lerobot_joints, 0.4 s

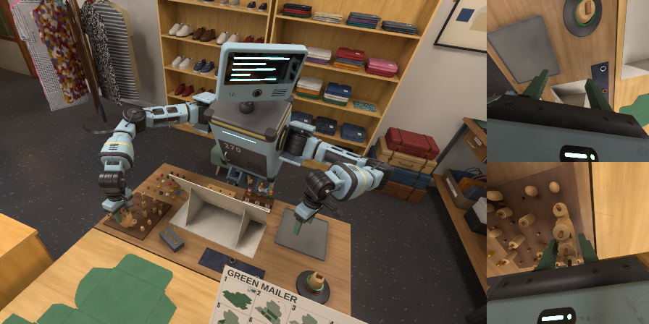R joints 122 39 -117 74 -79 70 -64, 597 -315 850, -1 -1 -100, 99 10 -1, 40. L joints 136 80 -97 122 99 -98 -70, 389 392 1015, 1 0 -100, 93 -37 1, 71. Torso joints 413. Base. Camera 1009 376 1703, -74 -30 -60, -44 89 10
{"right_j1.pos": 122.3, "right_j2.pos": 39.1, "right_j3.pos": -117.1, "right_j4.pos": 74.3, "right_j5.pos": -78.5, "right_j6.pos": 69.7, "right_j7.pos": -64.0, "right_grip.pos": 37, "left_j1.pos": 136.2, "left_j2.pos": 80.3, "left_j3.pos": -97.4, "left_j4.pos": 122.2, "left_j5.pos": 99.2, "left_j6.pos": -98.3, "left_j7.pos": -69.5, "left_grip.pos": 64, "t1.pos": 413.1, "forward.pos": 0.0, "left.pos": 0.0, "turn_left.pos": 0.0}

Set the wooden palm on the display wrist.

{"right_j1.pos": 121.1, "right_j2.pos": 39.1, "right_j3.pos": -117.2, "right_j4.pos": 74.1, "right_j5.pos": -79.0, "right_j6.pos": 68.3, "right_j7.pos": -64.0, "right_grip.pos": 37, "left_j1.pos": 136.1, "left_j2.pos": 80.2, "left_j3.pos": -97.5, "left_j4.pos": 122.2, "left_j5.pos": 99.2, "left_j6.pos": -98.3, "left_j7.pos": -69.6, "left_grip.pos": 64, "t1.pos": 413.2, "forward.pos": 0.0, "left.pos": 0.2, "turn_left.pos": 0.0}
